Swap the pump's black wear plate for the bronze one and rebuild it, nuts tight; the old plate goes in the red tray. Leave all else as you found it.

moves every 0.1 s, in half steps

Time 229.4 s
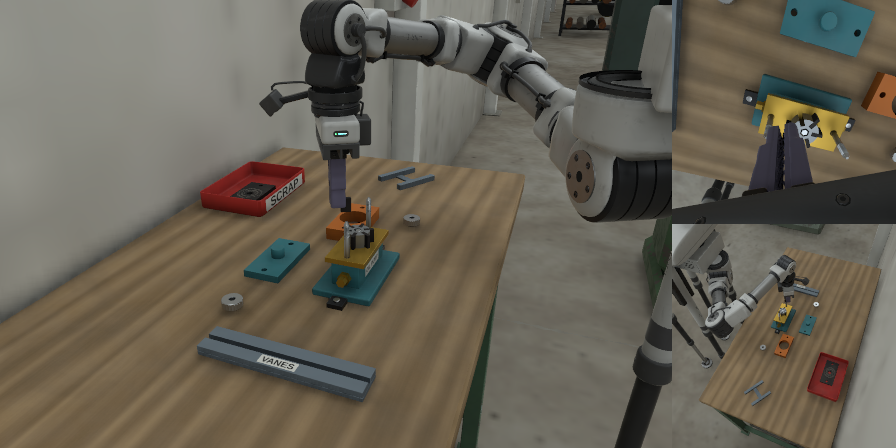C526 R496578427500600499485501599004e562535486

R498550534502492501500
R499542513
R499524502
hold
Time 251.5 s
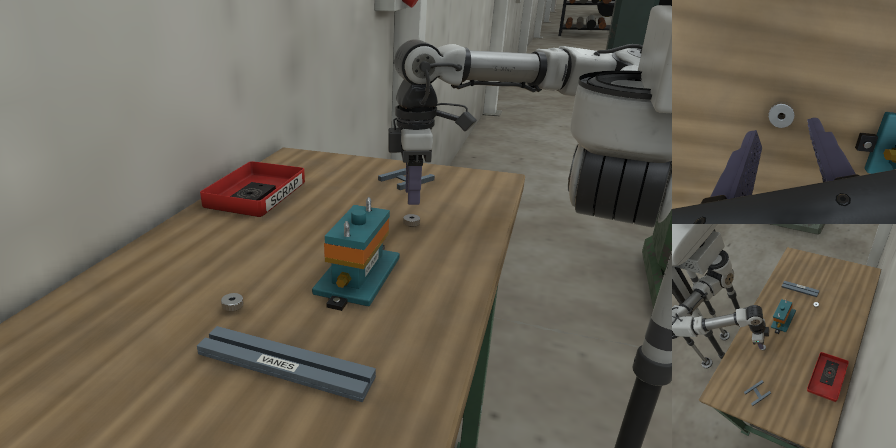C526 R529597475500600500502500400046e619547481

R502538501500478500500
R500516500500492500500
hold
hold
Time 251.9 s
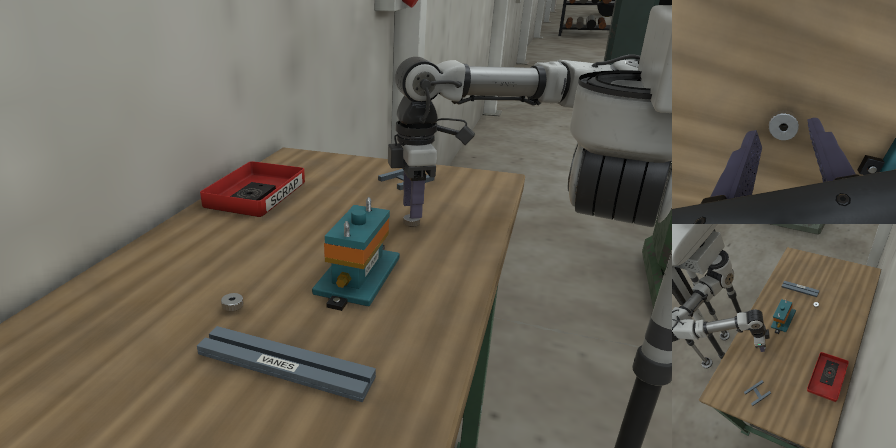C526 R529602476500600500512500401046e620550481

hold
hold
R500516500
R500530500
R500534500
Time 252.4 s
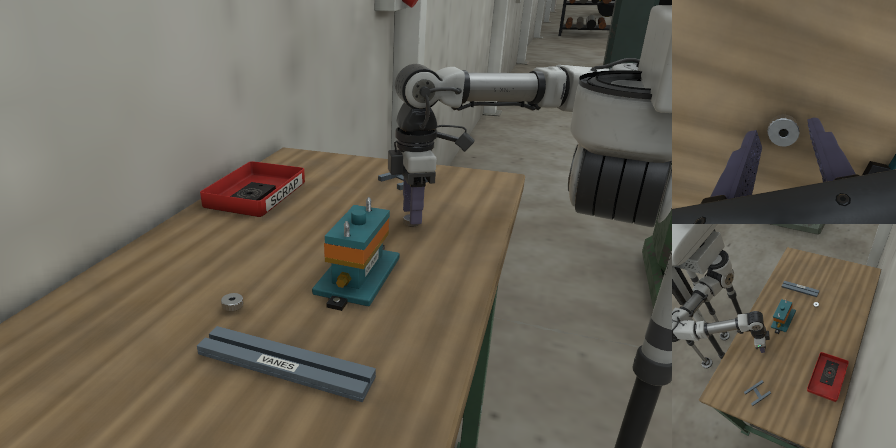C526 R529606476500600500512500401046e620551481

R500526500500500500460
R500516500500500500460
R500506500500500500460
hold
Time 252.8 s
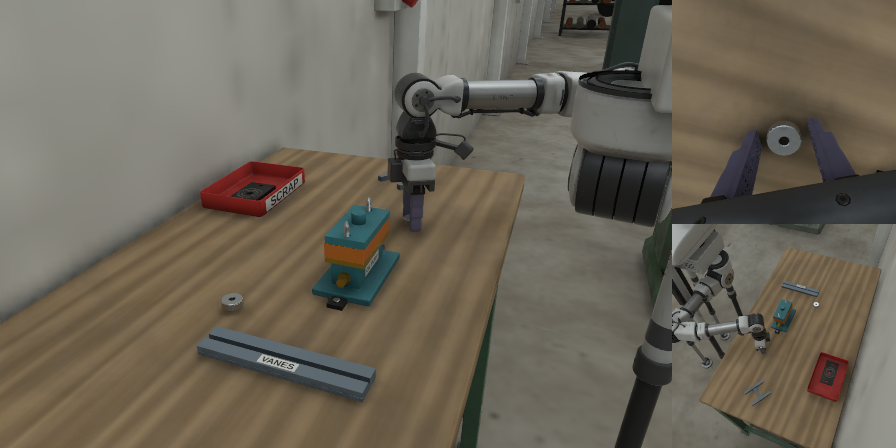C526 R529608475500600500512500401039e620553481

R500500500
R500500500500500500468
R500498500500498500500
R500484500500484500500
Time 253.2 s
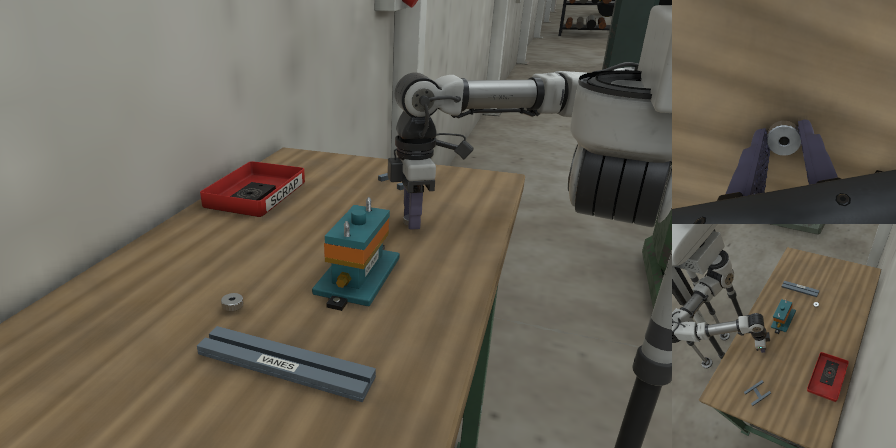C526 R529608475500600500513500401029e620553481

R500466500500468500500
R500446500500442500500
R500432500500418500500
R500418500500400500500
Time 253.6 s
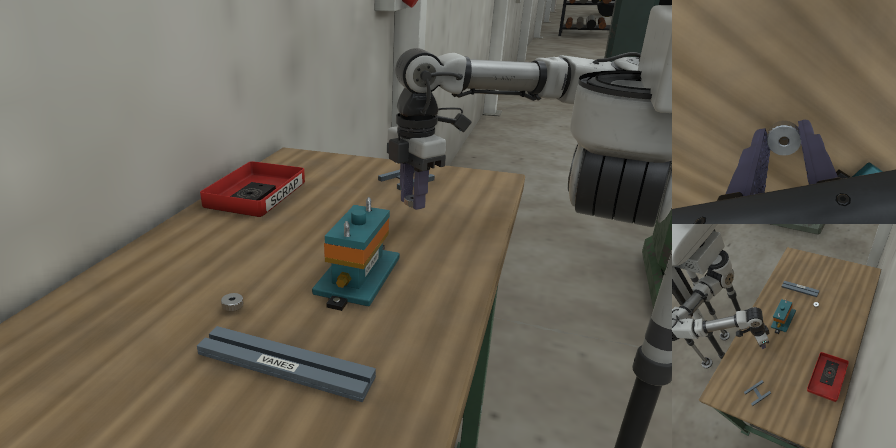C526 R529597476500600500555500417029e619549481

R498412499500394500500e493448497
R496410494500390500500e491426491
R491412485500388500500e488430492
R483420470500388500500e479432493
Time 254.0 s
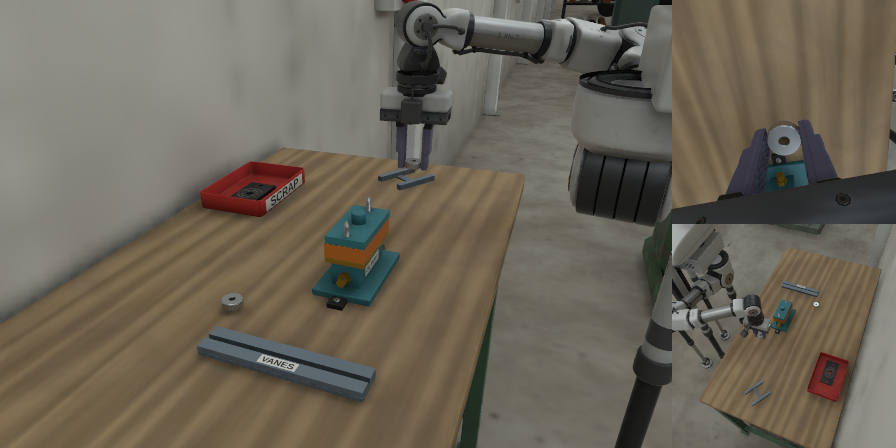C526 R528579474500600500598500479029e618537480

R471430456500388500500e464450502
R463448442500388500500e447470511
R458466431498388499500e441476513
R455484425498388499500e433486518
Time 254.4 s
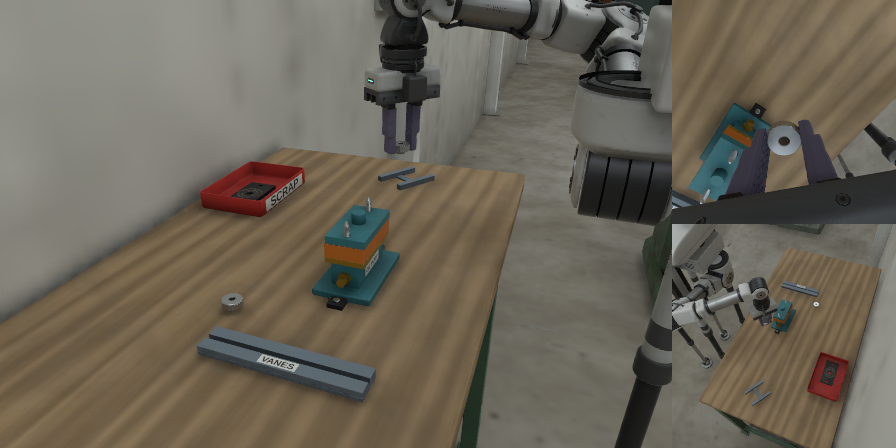C526 R520569462500600500584500554029e609529481

R453494424500390500500
R452500422500390500500e419504521
R455506425500392500500e423494511
R463518440500402500500e433508512
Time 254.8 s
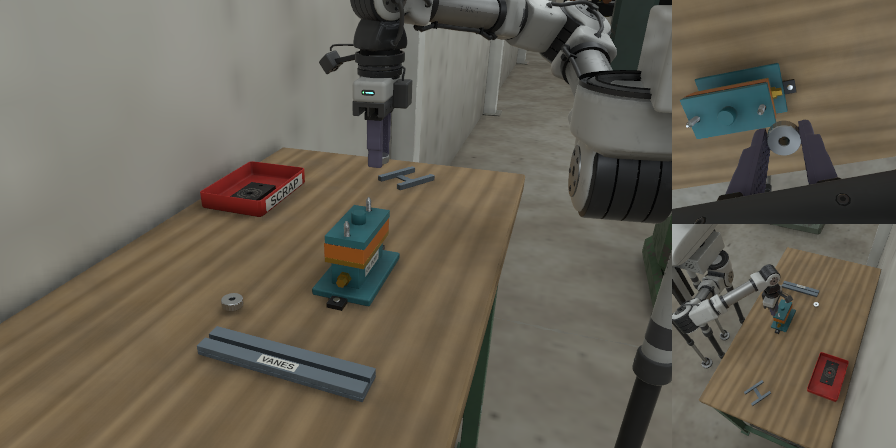C526 R511569446500600500523499597029e593528485

R471532456499418502500e445532515
R485536476497442501500e468536512
R494530489500466500500e483528508
R499516497500484500500e494516504
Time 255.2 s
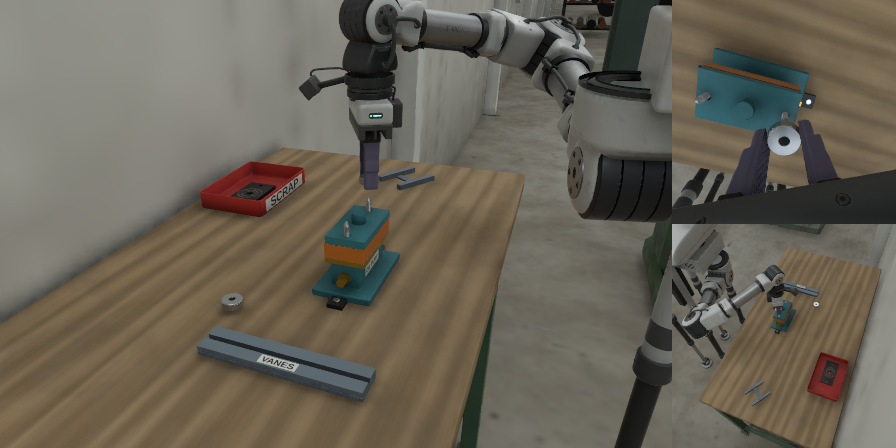C526 R508576442500600500487500599029e585534487

hold
hold
hold
R500508500500496500500
R500518500500490500500
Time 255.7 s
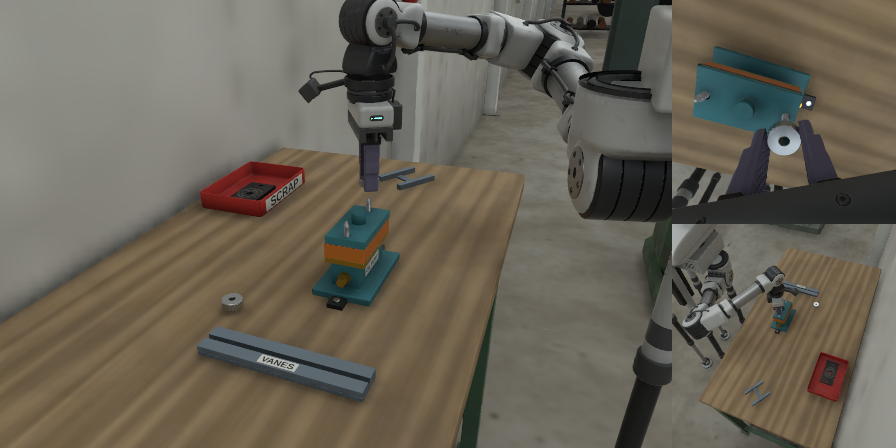C526 R508576442500600500485500599029e584535488

R500522500500490500500
R499520502500492500500
R499520502
R500520500
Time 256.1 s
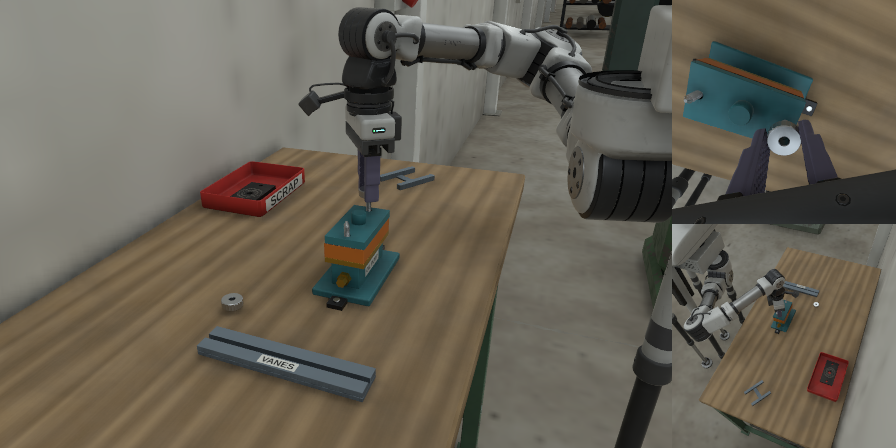C526 R508581442500600500479500598029e584538488

R500520500
R500518500500508500500
R500512500500548500500
R500504500500590500500
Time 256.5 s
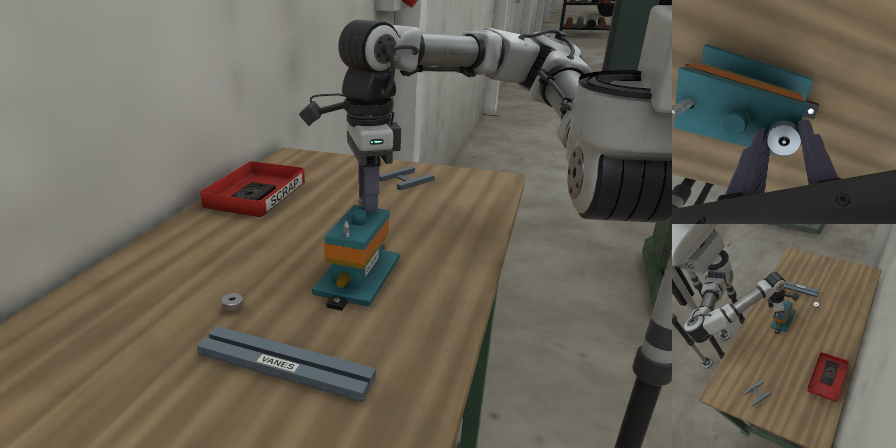C526 R508584442500600500491500600029e585539489

R500502500500614500500
R500502500500618500500e515446485
R501502498500620500500
R499502497500620500500
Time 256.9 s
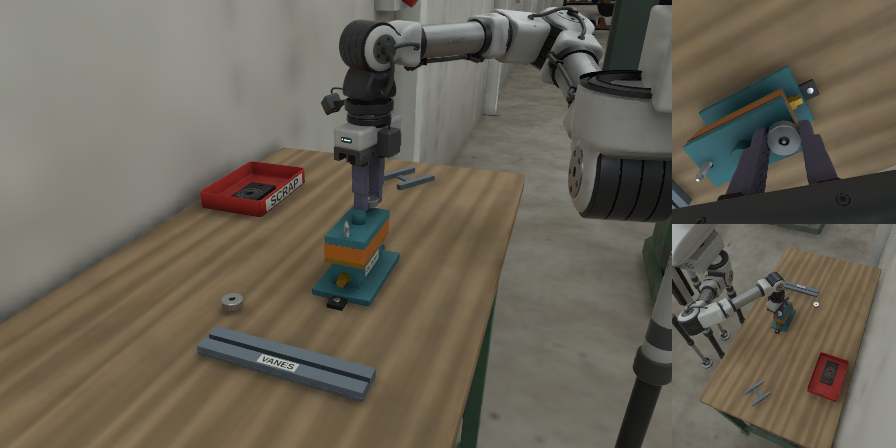C526 R508584442500600500566500575029e588529486

R499502497500620500500e503478493
R499502497500620500500e502488496
R499502497500620500500e497504501
R499502497500620500500e497502501
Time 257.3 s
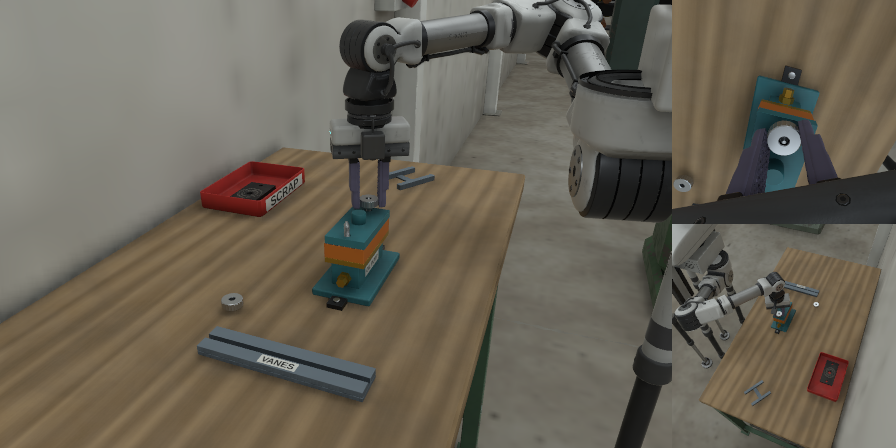C526 R508584442500600500600500501029e588525484

R499502497500620500500e498508504
R499502497500620500500e497502501
R499502497500618500500e497508503
R499502497500618500500e498496499
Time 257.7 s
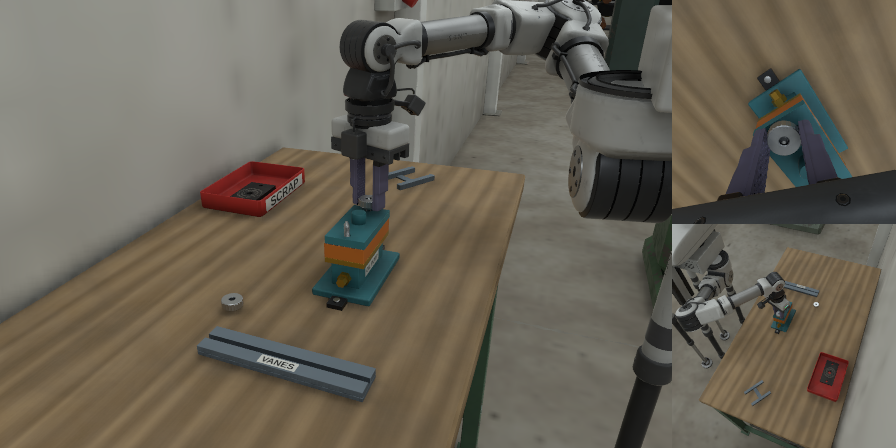C526 R508584442500600500568500427029e588526485

R498502499500620500500e497502501
R498502499500620500500e499494497
R498502499500620500500e497502501
R498502499500620500500e497508503
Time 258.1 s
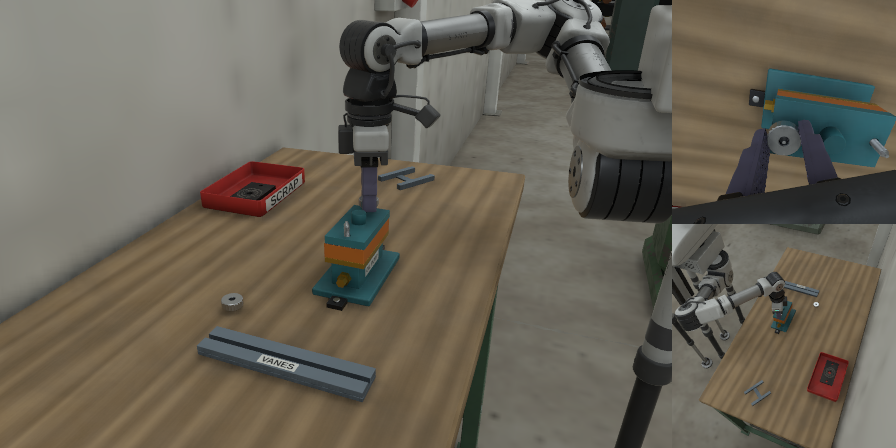C526 R508584442500600500491500400029e588525484

R498502499500620500500e498506504
R498502499500620500500e499504502
R498502499500620500500e500498500
R498502499500620500500e499504502
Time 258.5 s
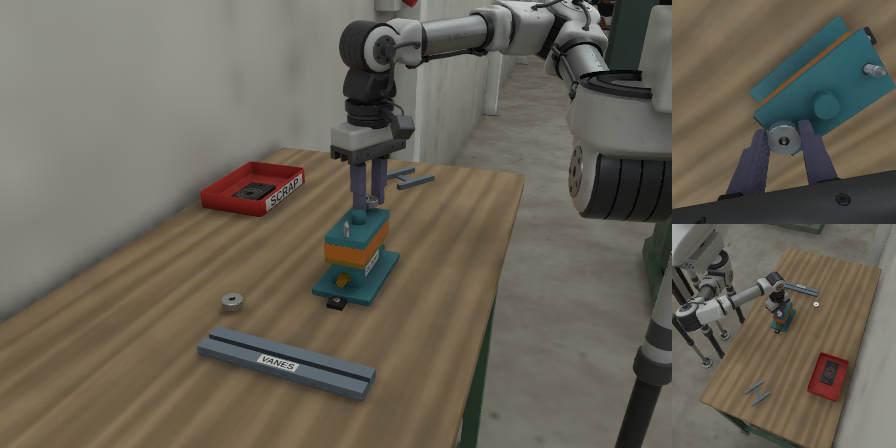C526 R508584442500600500420500440029e588526485

R498502499500620500500e500498500
R498502499500620500500e499504502
R498502499500620500500e501494498
R498502499500612500500
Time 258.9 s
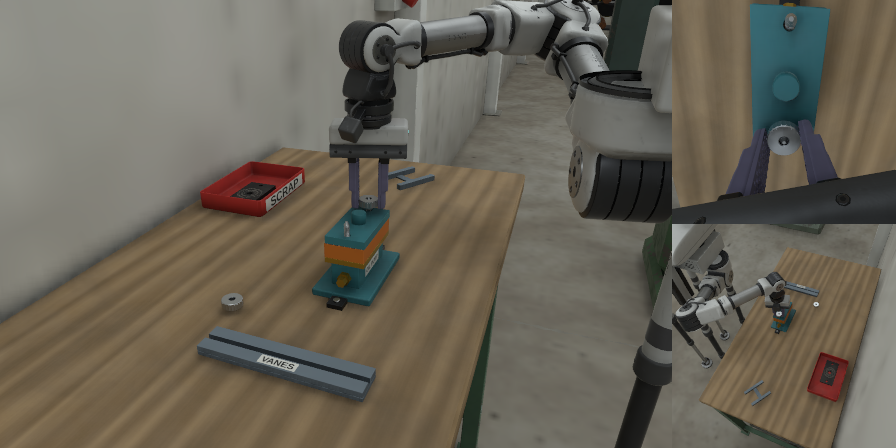C526 R508584442500600500402500519029e588525485

R498502499500574500500e503480493
hold
hold
hold
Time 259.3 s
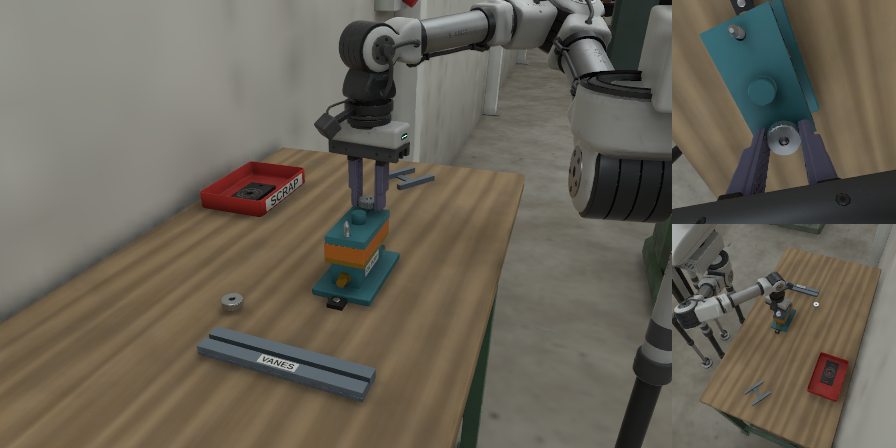C526 R508584442500600500413500550029e588523484

R500502500500500500511
hold
hold
hold
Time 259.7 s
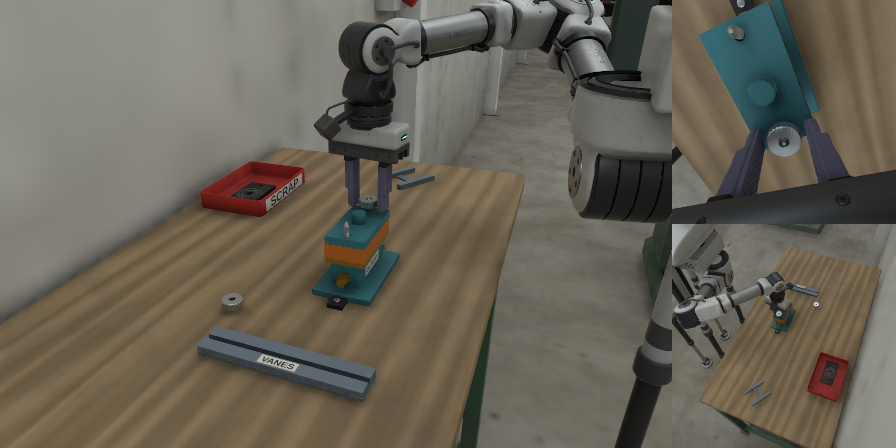C526 R508585442500600500413500550040e589523484

hold
R502500501
R501500503500474500500
R501500503500430500500
R500500500500396500500
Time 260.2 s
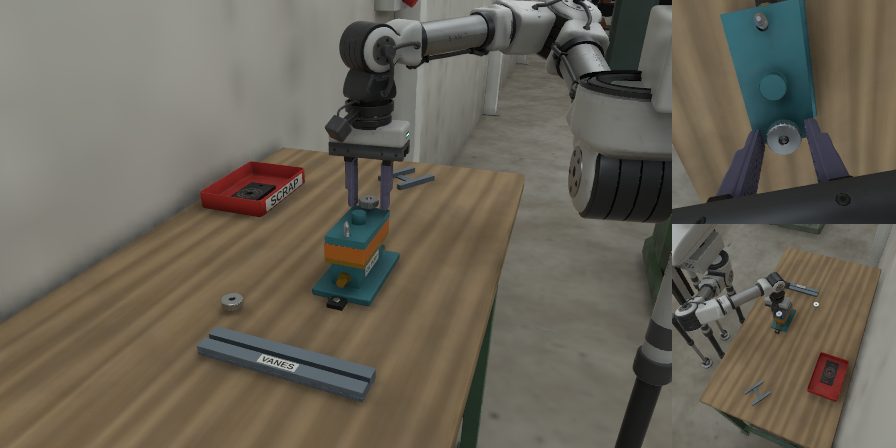C526 R508585442500600500402500522040e588525485

R500500500500384500500
R500500500500382500500
R500500500500382500500
R500500500500382500500e487554514
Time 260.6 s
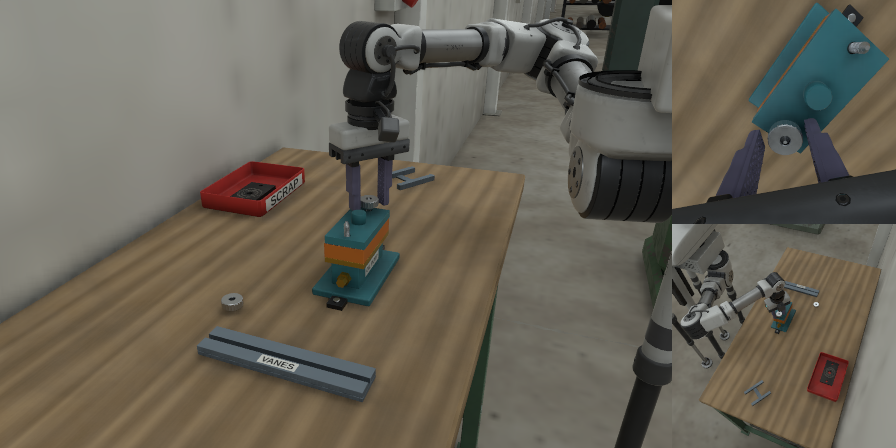C526 R508585442500600500418500443040e586535488

R500500500500382500500e491536509
R500500500500382500500e497512503
R500500500500380500500e499506502
R500500500500380500500e503496499
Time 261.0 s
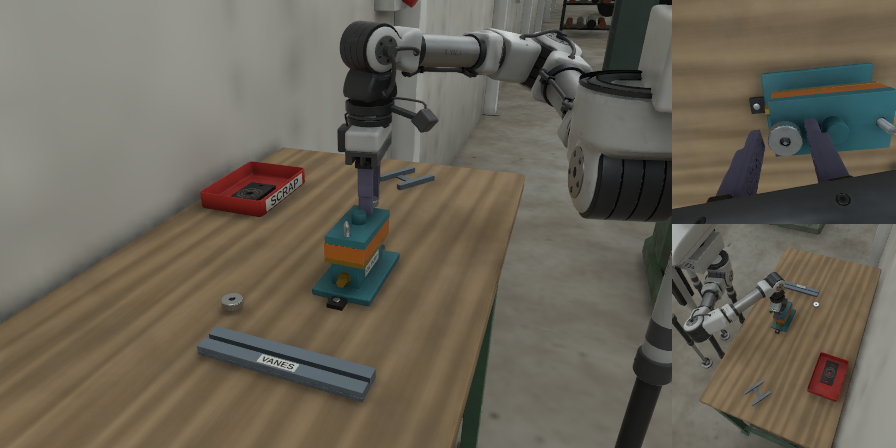C526 R508585442500600500487500401040e585540489

R500500500500382500500
R500500500500382500500e503494499
R500500500500382500500e500500500
R500498500500382500500e502498501
